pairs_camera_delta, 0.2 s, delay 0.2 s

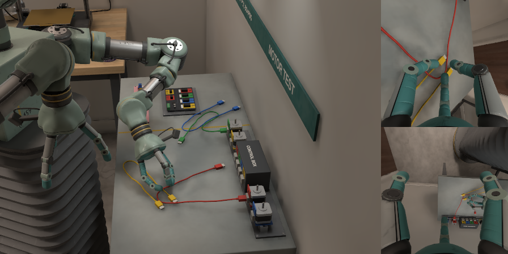R -265 71 1023, 1 84 55, 36 -52 78, 142, tips 0 -82 147, 71 41 147, -71 41 147. L -71 161 1345, 44 88 -17, 36 -35 -86, 26, tips 0 21 146, 19 -11 146, -19 -10 146. Base. Camera 914, -1 -84 -55

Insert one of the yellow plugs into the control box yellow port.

R: position x=+0 y=+0 z=+0 | L: position x=+15 y=+36 z=+0 grip=-1 thumb thumb_x=+0 thumb_y=+0 thumb_z=+0 index index_x=+1 index_y=+0 index_z=+0 middle middle_x=-1 middle_y=+0 middle_z=+0 | base forward=+0 left=+0 turn_left=+0.0
